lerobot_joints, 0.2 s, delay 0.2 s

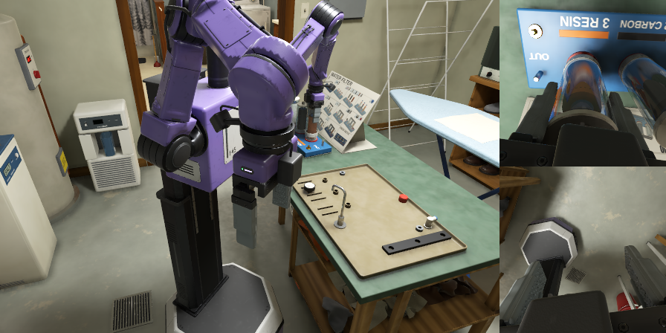R joints 170 -14 -35 100 47 -96 -8, 419 -383 416, 0 0 -100, 0 -100 0, 94. L joints 151 27 -84 116 55 -48 120, 96 627 149, 0 0 -100, -71 70 1, 57. Torso joints 725. Base. Camera 606 -720 736, -46 72 -51, 85 53 -1
{"right_j1.pos": 169.6, "right_j2.pos": -14.3, "right_j3.pos": -34.8, "right_j4.pos": 100.1, "right_j5.pos": 46.7, "right_j6.pos": -95.6, "right_j7.pos": -7.8, "right_grip.pos": 100, "left_j1.pos": 150.7, "left_j2.pos": 27.1, "left_j3.pos": -84.2, "left_j4.pos": 116.5, "left_j5.pos": 54.6, "left_j6.pos": -48.4, "left_j7.pos": 120.1, "left_grip.pos": 61, "t1.pos": 724.7, "forward.pos": 0.0, "left.pos": 0.0, "turn_left.pos": 0.0}

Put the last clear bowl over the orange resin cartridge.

{"right_j1.pos": 169.7, "right_j2.pos": -14.3, "right_j3.pos": -34.8, "right_j4.pos": 100.1, "right_j5.pos": 46.7, "right_j6.pos": -95.6, "right_j7.pos": -7.8, "right_grip.pos": 100, "left_j1.pos": 150.6, "left_j2.pos": 28.4, "left_j3.pos": -83.4, "left_j4.pos": 116.2, "left_j5.pos": 54.8, "left_j6.pos": -47.0, "left_j7.pos": 119.4, "left_grip.pos": 50, "t1.pos": 724.7, "forward.pos": 0.3, "left.pos": 0.0, "turn_left.pos": 0.0}
